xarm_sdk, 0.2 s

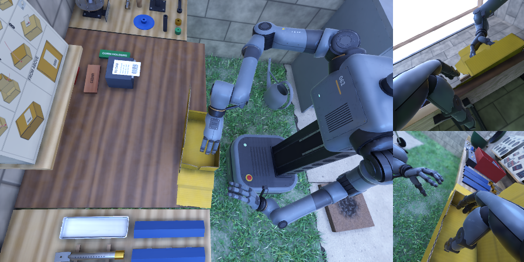R 536 69 834, -6 5 -100, 23 97 4, 79, tips 17 -1 124, 28 94 125, 6 95 124, -17 95 121. L 434 248 714, 91 -30 -28, -27 8 -96, 96, tips 17 13 122, 29 -102 125, 6 -107 125, -18 -107 121. Base. Camera 739 359 1636, -16 -38 -91, -99 3 16
right.set_servo_cartesian([536.3, 68.6, 833.5, 178.0, -4.0, 167.1])
right.set_gripper_position(702)
right.move_thumb(16.9, -1.1, 123.6)
right.move_index(27.9, 94.3, 125.2)
right.move_middle(5.6, 95.0, 124.3)
right.move_ring(-16.9, 94.8, 120.9)
left.set_servo_cartesian([434.1, 248.2, 714.5, -106.3, -0.4, -108.2])
left.set_gripper_position(850)
left.move_thumb(17.1, 13.1, 121.8)
left.move_index(28.6, -101.6, 124.9)
left.move_middle(5.6, -107.0, 124.6)
left.move_ring(-18.0, -107.1, 120.8)
base.move(0.0, 0.0, 0.0)

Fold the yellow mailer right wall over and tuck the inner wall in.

right.set_servo_cartesian([532.2, 68.7, 797.4, 177.7, -3.8, 167.2])
right.move_thumb(16.8, -1.1, 123.5)
right.move_index(28.0, 94.3, 125.2)
right.move_ring(-16.5, 95.0, 120.9)
left.set_servo_cartesian([434.0, 247.6, 714.4, -106.3, -0.4, -108.1])
left.move_thumb(17.3, 13.3, 121.1)
left.move_index(28.7, -105.5, 123.1)
left.move_middle(5.6, -107.3, 124.2)
left.move_ring(-18.4, -106.4, 121.0)
